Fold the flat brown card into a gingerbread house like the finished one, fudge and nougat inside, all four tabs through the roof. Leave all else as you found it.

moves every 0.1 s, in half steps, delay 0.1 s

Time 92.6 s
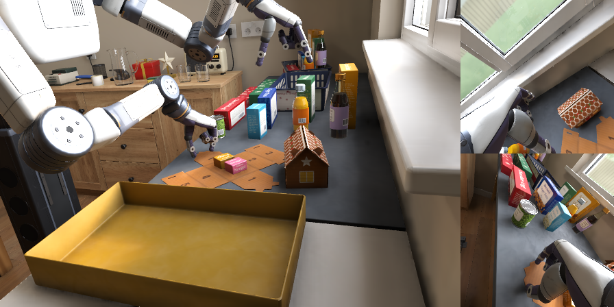C523 R472592480501600501583499556028t515515624i515572626m506543575r490541566l479539560e419546388 L529529454500600500403500523072t515512623i515395624m506456574r490460567l479461559e476520528

Rt500505500i500495499m500500499
Rt501509499i501491498m500500497r500500497l501500498
Rl501500497
Rm500500497r500500497
Rm500500497r500500497l501500497
Rm500500497
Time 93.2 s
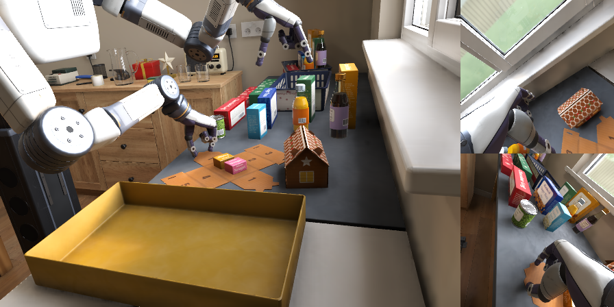C523 R472592480501600501583499556024t515517624i516569625m506543572r490541563l479539557e419546388 L529529454500600500403500523072t515512623i515395624m506456574r490460567l479461559e476520528

Rm500500497r500500497l500500498
Rm500500497r500501497l500500498
hold
Rm500500497r500501497l500501498
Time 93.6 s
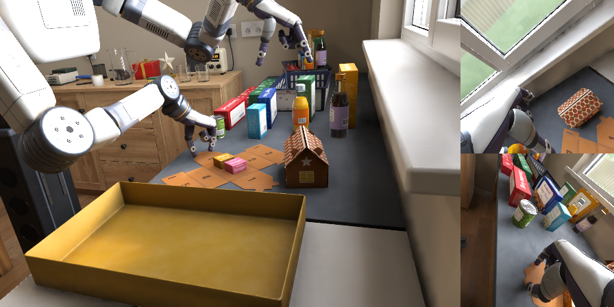C523 R472592480501600501583498556024t515517624i516569625m507544567r490541559l479539554e419546388 L529529454500600500403500523072t515512623i515395624m506456574r490460567l479461559e476520528

hold
R500502500500502500500
R502502507500508500500m500501498r499501499l500501499
R503502518500516500500
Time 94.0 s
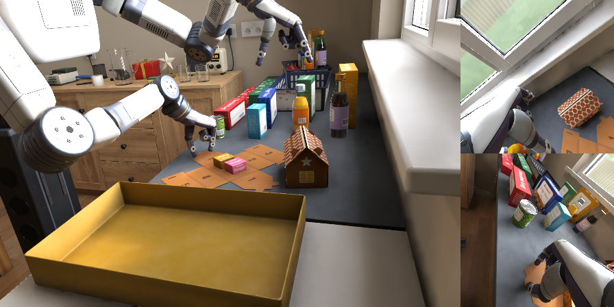C523 R472592480501600501583499555024t515517624i516569625m507544565r490541557l479540552e419546389 L529529454500600500403500523072t515512623i515395624m506456574r490460567l479461559e476520528

R501502523500520500500
R500502525500522500500r500501499l500501499
R502502532500526500500e494508549
R503502535500530500500e503504554
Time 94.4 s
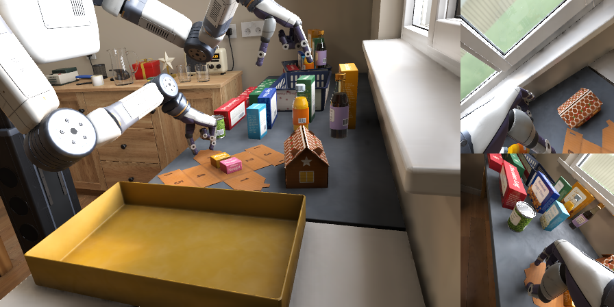C523 R472592484501600501590499544025t514517624i515568625m507545563r490542556l478541551e417549396 L529529454500600500403500523072t515512623i515395624m506456574r490460567l479461559e476520528

R503502524500520500500e503500535
hold
hold
hold
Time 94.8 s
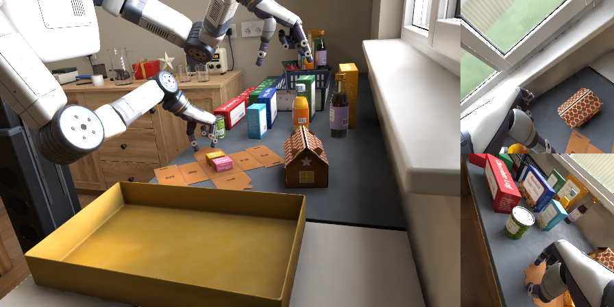C523 R473592489501600500595499531025t514517624i515568625m507545563r490543555l478542551e418549403 L529529454500600500403500523072t515512623i515395624m506456574r490460567l479461559e476520528

hold
hold
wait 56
R500500500i500495499m500500501r500500501l500500501 L496528507499496502500t500489502i500517502
Rt501504500i500501500m500499505r500500503 L489554515501492504500
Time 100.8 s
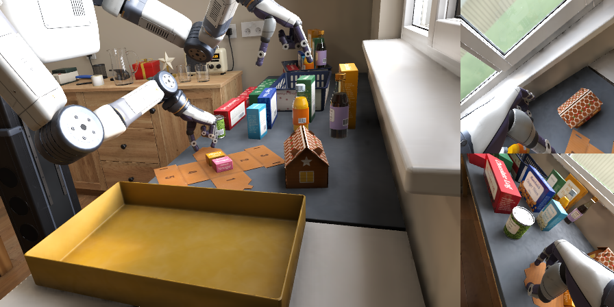C523 R473592489501600501595499531025t514517624i515569625m507545563r490543555l478542551e418549403 L529529454500600500403500523072t515512623i515395624m506456574r490460567l479461559e476520528

R500498500t501501500i500506500m500501507r500498508l501498505 L486564518501490504500t500486501i500514501
R500494500t501500500i500508500m500501507r500498505l501498508 L488560517501488504500t500490500i500510500
R500472500t501498500m500500506r500499503 L488562517501488504500t500491499i500510499
R498450493501498498500m500499504r500500502 L488562517501490504500t500491499i500509499
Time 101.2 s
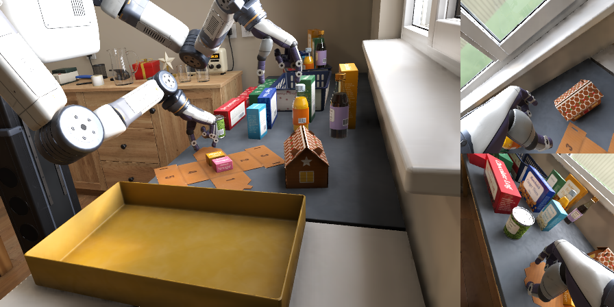C523 R472591489501600500595499531026t515518624i515574625m507545570r490541562l478540556e418549403 L526542458497600500401497516046t515496625i515414626m506456574r490460567l479461559e471526531

R484452472501490498500t500499500m500499503 L488562517501490504500t500490500i500505500e477520518
R468468445501480496500r500500502 L488562517501490504500t500496500i501505500r500500499
R459486427504474495500r500500502e482492395 L487562515501490504500t501486499i502517498m500500498r500500497l500500498
R453500419504470495500e474484380 L486562516501488504500t500501500i500501500m501500500r500500499l500501500
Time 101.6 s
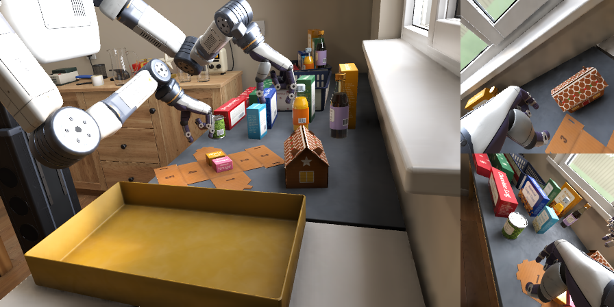C523 R469582483503600501593497538029t515517624i515577625m507544574r490541564l478540559e417549395 L524556462493600500401493509031t515486625i515424625m506456574r490460566l479461559e465531534

R451506419504470495500r500499501e467476382 L486562516501490504500t500487498i500508498m500500499r500500499l500500499
R452508417504470495500r500499501 L487564519501490504500t500503500i499491501m500500501r500500501l500500501
R451508419504468495500 L488562517501490504500
R451508419504470495500 L488560517501490504500t499506501
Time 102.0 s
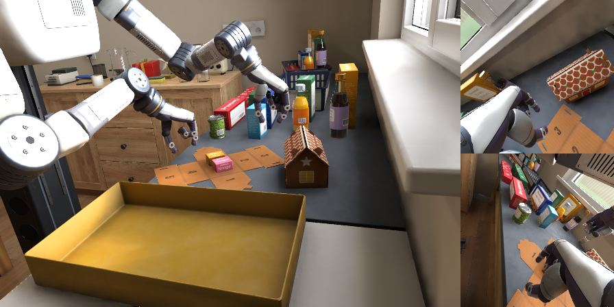C523 R459582465507600505581491557029t515516624i515577625m507544575r490540566l478540559e410543369 L520569465490599500401490501019t515477624i516431624m506456573r490460565l479461559e459535536

R453508419504470495500 L488560517501488504500
R457508425503472497500 L488558517501490504500t500501500
R474504451503482499500 L492536510499494502500
L497512503
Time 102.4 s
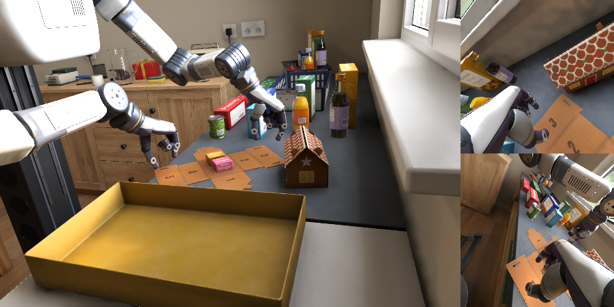C523 R450584450509599509568487573029t515516624i515577625m507544575r490540566l478540559e401531347 L518581468487599499401487493028t515483624i515424625m506456574r490460566l478461559e454539537

R500500500
hold
R500504500 L500502500
R499518502500502500500 L501516498
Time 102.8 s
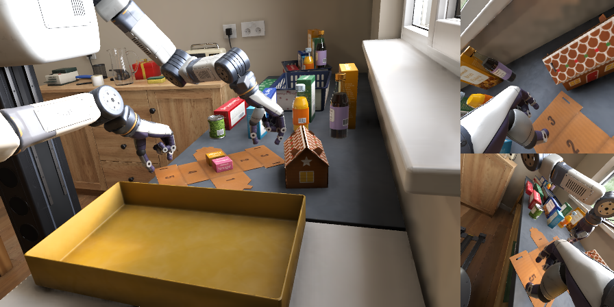C523 R447584446509599511564486576029t515516624i515577625m507544575r490540566l478540559e400529345 L517584469486599499401486492029t515483624i515423625m506456574r490460566l478461559e453540538

R499530504 L501530498500502500500
R501532503e497510508 L501532498
R504526501e503506505 L498526499
R515514505e510504508 L487514496
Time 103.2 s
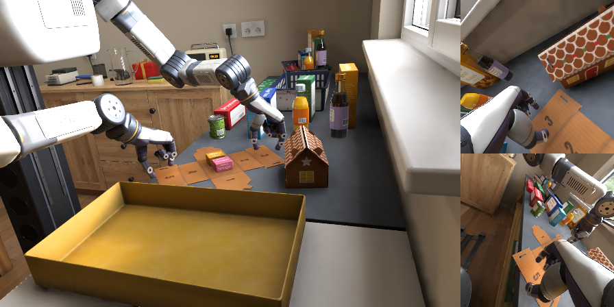C523 R447589446509599511564486575029t515516624i515577625m507544575r490540566l478540559e399531346 L518589469486599499401486493029t515483624i515423625m506456574r490460566l478461559e452540537

R522504509e520502511 L477504492
R521502507 L479502493
R514502502t499503500 L489502496
Rt498506500
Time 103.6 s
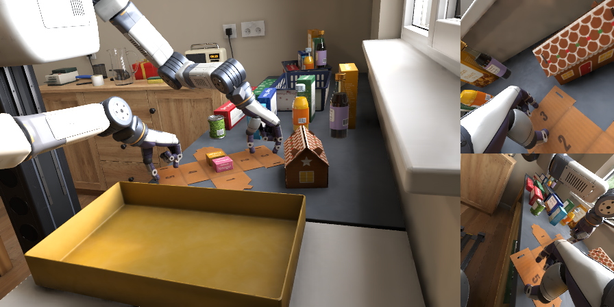C523 R450591448508599510564487575033t517512624i515577625m507544575r490540566l478540559e402532348 L514590468487599499401487492031t515483624i515419625m506456574r490460566l478461559e451541537

Rt497508500 Li501506500
Rt496510500 Li501507500
Rt496511499 Li501508499
Rt495512499 L499502497i501509499
R504498499t495513499 L499498497i501510499
R506490502t494514498 L496490499i502511499
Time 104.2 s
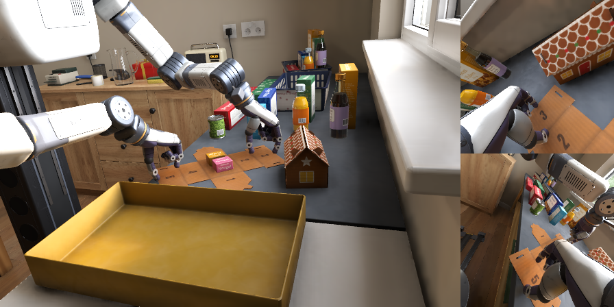C523 R451590448508599510565487575034t518511625i515577625m507544575r490540566l478540559e403532348 L514590468487599499401487492031t515483624i514419625m506456574r490460566l478461559e451542537

R508480503 L494482498i502512499e509494505
R508472503t494514498 L491474495i502513499
R511468504t494515498 L485470493i502515499
R518464504 L482468492i502516499
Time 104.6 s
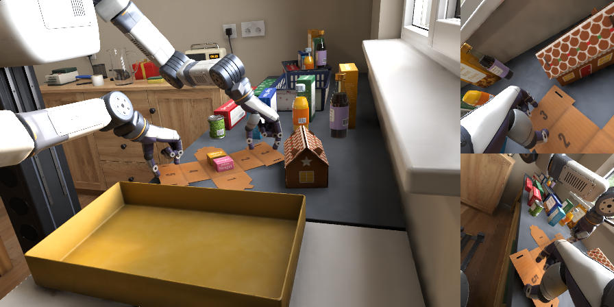C523 R451588448508599510565487575032t517513625i515577625m507544575r490540566l478540559e403531347 L514587468487599499401487492031t515483624i514418625m506456574r490460566l478461559e452541538

R525464506t494516497 L478470491i503518499
R527470507 L476476490i503519498
R508480501t494516497 L492488497i503519498
R487492494 L511498504
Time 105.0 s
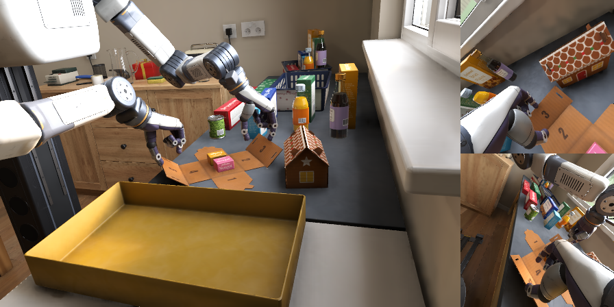C523 R454580449508599510565487575029t515516624i515577625m507544575r490540566l478540559e407529347 L511579467488599499401488492030t515483624i514421626m506456574r490460566l478461559e452540538

R482494492 L519498506i502513498
R484486492t502496501 L516486508499502502500i500498500
R502482488500490500500t504489502 L496480511499516497500i499489501
R525482483500478500500t504489502 L476482515497530495500i498488501
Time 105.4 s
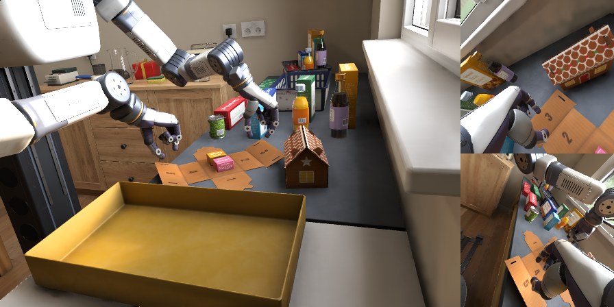C523 R451578447509599511565486575017t511528622i515577625m507544575r490540566l478540559e405528345 L514578468486599499401486493022t515483624i517436624m506456574r490460566l478461559e454539538

R536486480500474500500t503493501 L465488518496534494500
R538490479500474500500e550436476 L463490517495536496500
R539494477500474500500 L463494517495536496500
R539498477500474500500 L463498517494536494500
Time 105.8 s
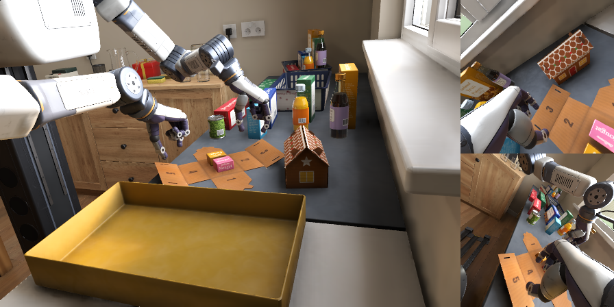C523 R456575444507599512552486584027t515518624i515577625m507544575r490540566l478540559e414517340 L508575471490599499401490514028t515483624i515424625m506456574r490460566l478461559e450536550

R538502479502474501500 L461502517494536494500e478472560
R538502479501474503500 L461504517496536494500e481468559
R539504477499476502500 L462504519495534496500
R539504477500476500500 L462504519495534496500
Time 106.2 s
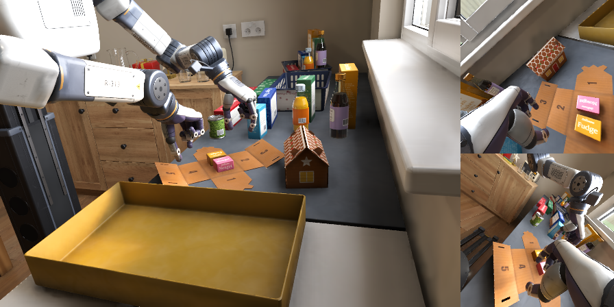C523 R466575439504599513533486593028t515517624i515577625m507544575r490540566l478540559e425503339 L499575475494600498410496544028t515483624i515424625m506456574r490460566l478461559e446531563

R539506477500474500500 L461506517496536494500
R538506479500474500500 L461508517496536494500
R536508480500474500500 L463508517494536494500
R538508479500474500500 L464508520494536494500
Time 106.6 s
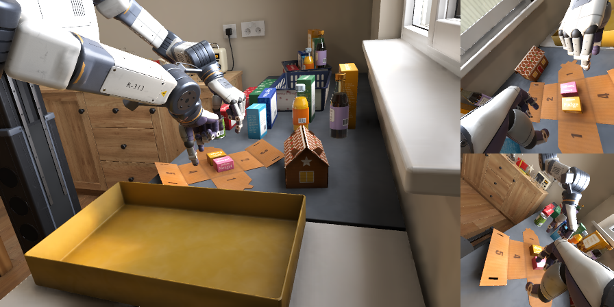C523 R474576434502599514515486598028t515517624i515577625m507544575r490540566l478540559e430499341 L491576479498600496425501566028t515483624i515424625m506456574r490460566l478461559e441523573

R538508479500474500500 L464510520495534496500
R538510479500474500500e523512526 L463512517495536496500
R538510479500474500500 L463510515496536494500
R538510479500474500500 L463510517496536494500
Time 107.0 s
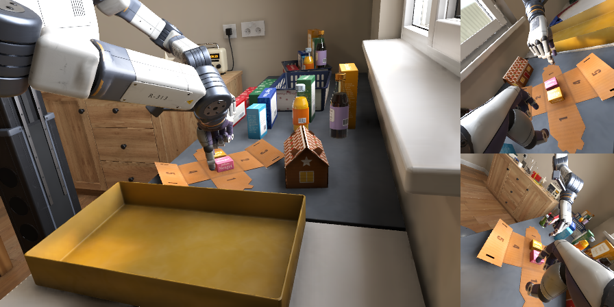C523 R483578429499599514495486599028t515517624i515577625m507544575r490540566l478540559e434503346 L483578482500600492446507584028t515483624i515424625m506456574r490460566l478461559e439514581

R536512480500474500500 L463510517495536496500
R536512480500476500500 L465512518495534496500
R536520480498478499500 L467522518496532494500
R531528483498480499500 L470530515497530495500
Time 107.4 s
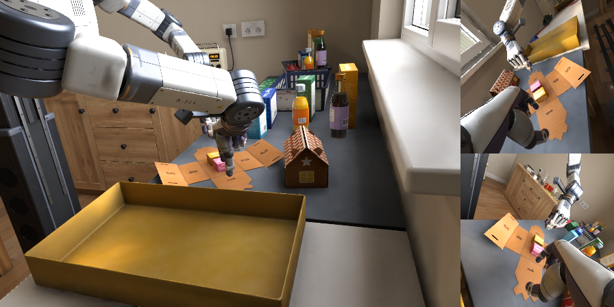C523 R490580425497599514478486597028t515517624i515577625m507544575r490540566l478540559e439506354 L476580486502599489467511594028t515483624i515424625m506456574r490460566l478461559e439505586

R518520491500488500500 L482520509499518497500
hold
hold
hold
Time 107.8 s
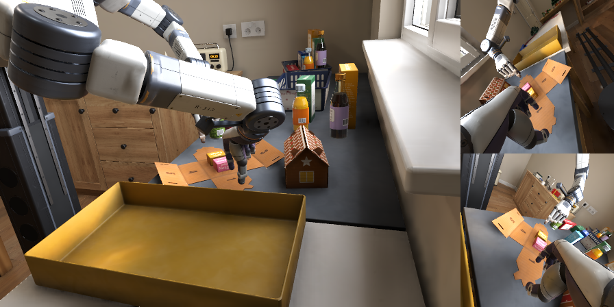C523 R495584422495599514467485593028t515517624i515577625m507544575r490540566l478540559e443508360 L471584488502599487484514598028t515483624i515424625m506456574r490460566l478461559e440503586

R502516501 L500518500
R504532501 L502534501
R501534503500498500500 L502534501
R501526503e504506514 L501524498
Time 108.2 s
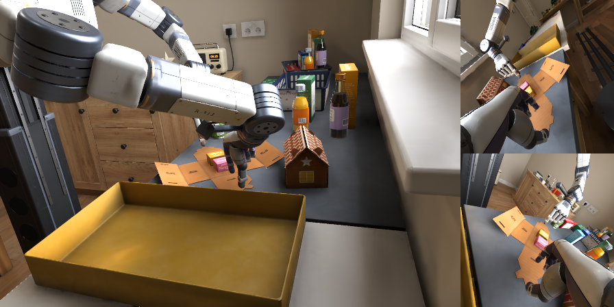C523 R495588422495599513468486594028t515517624i515577625m507544575r490540566l478540559e443510362 L471588488502599487484513598028t515483624i515424625m506456574r490460566l478461559e440505585

R496514513 L504514489
R491502520 L507504479
R494498517 L506500481
R499492508 L504494489t499496500
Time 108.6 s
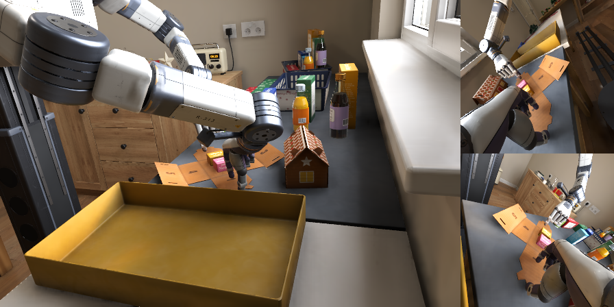C523 R494591425495599513467486593029t515516624i515577625m507544575r490540566l478540559e444511364 L471591486502599487484513598031t515486624i515424625m506456574r490460566l478461559e441508583

R501484504 L502486494
R498476506t500504500 L501476496t499494500
R496468507t500506500 L503466492t499493500
R496462507t500503500 L503462491t500497500
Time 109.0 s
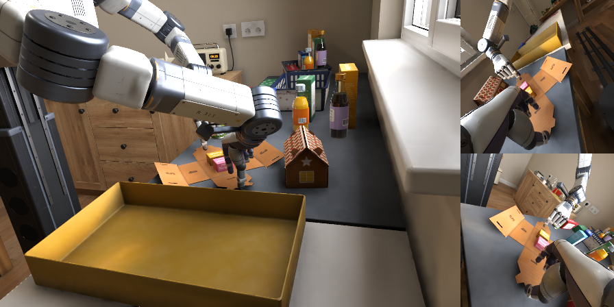C523 R494588426495599513467486593031t515515624i515577625m507544575r490540566l478540559e444510363 L472588485502599487484513598030t515485624i515424625m506456574r490460566l478461559e441508583

R497460509 L504460489t500501500
R496460513t500499500e504476487 L507458485
R494462519 L509460480
R492464525 L508464475
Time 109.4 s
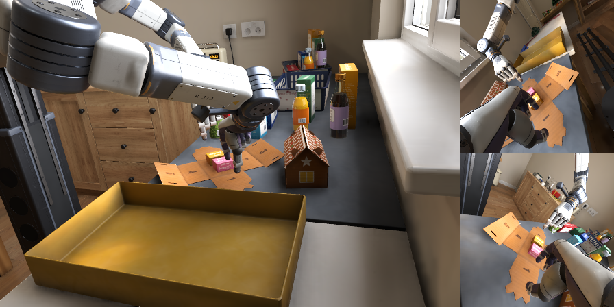C523 R493579428495599513467486593027t515518624i515577625m507544575r490540566l478540559e444506359 L473579482502599487484513598028t514483624i515424625m506456574r490460566l478461559e442506584

R491466528 L509466472
R492470525 L509470473
R500480500 L501480498
R509494472 L491494528
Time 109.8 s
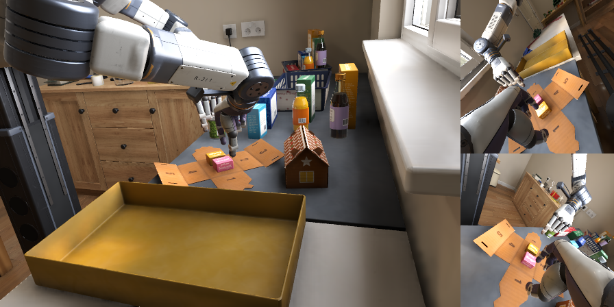C523 R491572434495599513467486593028t515517624i515577625m507544575r490540566l478540559e445502358 L475572477502599487484513598028t514483624i515424625m506456574r490460566l478461559e445508582

R516526453 L482524547
R519556447e497522509 L481556553
R516576457e498532520 L485576546
R513576468e498534525 L489576534
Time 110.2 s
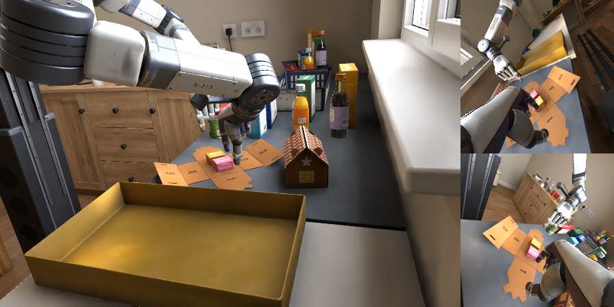C523 R494576425495599513467486593028t515517624i515577625m507544575r490540566l478540559e444504358 L472576485502599487484514598028t514483624i515424625m506456574r490460566l478461559e441503586

R506548483e501520517 L494548519
R502516494
L500500500
hold
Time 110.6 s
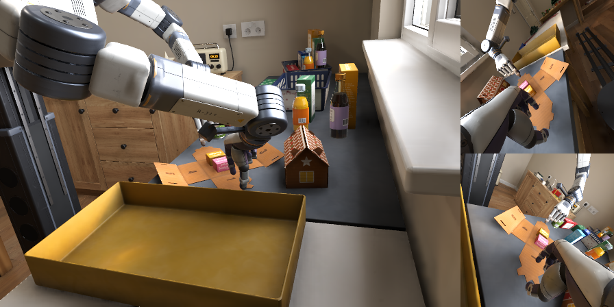C523 R496587421495599514467486593028t515517624i515577625m507544575r490540566l478540559e444509362 L470587490502599487484514598028t514483624i515424625m506456574r490460566l478461559e439504586

R499500502 L501502498
R500506506 L499506496500498500500
R499512510500498500500 L496512492498496499500
R497518509 L496518492
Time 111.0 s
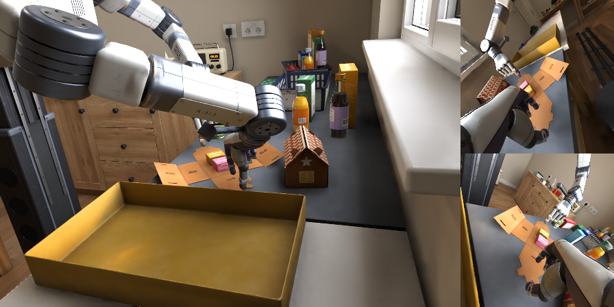C523 R496587422495599513467486593028t515517624i515577625m507544575r490540566l478540559e444509362 L470588489502599487483513598028t514483624i515424625m506456574r490460566l478461559e439505586

R498520506 L499520496
R496514513 L506514487
R492504523 L509506478
R492504518 L508506482t500498500
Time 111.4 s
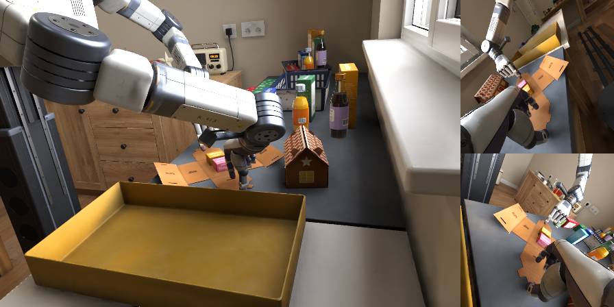C523 R495591424495599513466486593029t515517624i515577625m507544575r490540566l478540559e444511365 L470590487503599486482514597030t515485624i515424625m506456574r490460566l478461559e439508584

L505506491500500500500t500496500
R499504504t500504500
Rt500505500 Lt499494500
Rt500506500 Lt499493500
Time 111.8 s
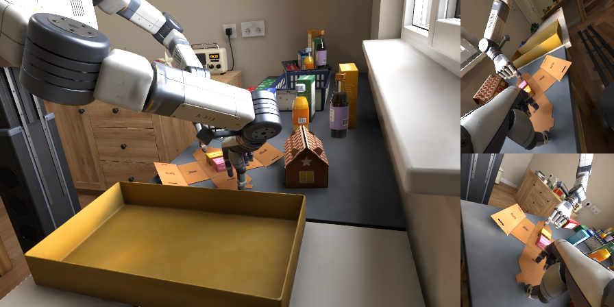C523 R494590426495599513466487593032t515513625i515577625m507544575r490540566l478540559e444511365 L471590485503599487482513597032t516487625i515424625m506456574r490460566l478461559e440510583

Rt500507499 Lt499492500
R501504504t500508499 L501504496
Rt500509499 Lt498491499
R498502506 Lt498490499
Rt499510499 L501502496
Lt498489499
Rt500512499 Lt498489499
Lt498488499
Rt500513499 Lt498487498
R498498506t500514499 L502500494
R498494506 L502496494t498486498
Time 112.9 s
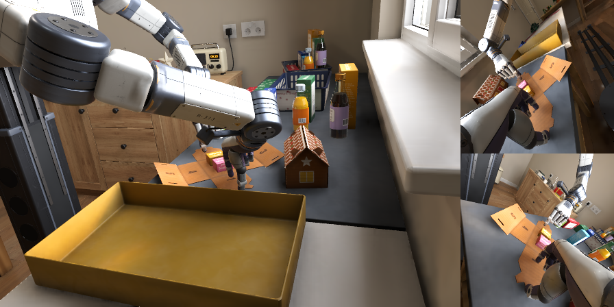C523 R494591426495599512466487593032t515513624i515577625m507544575r490540566l478540559e444511364 L471590485502599487482513597031t515486625i515424625m506456574r490460566l478461559e440510583

R498490506502498501500t500515499 L503492492
R497486508 L503486492t499485498
R497480509t500515498 L503478492
R497476509t501516498 L503474492t499484498
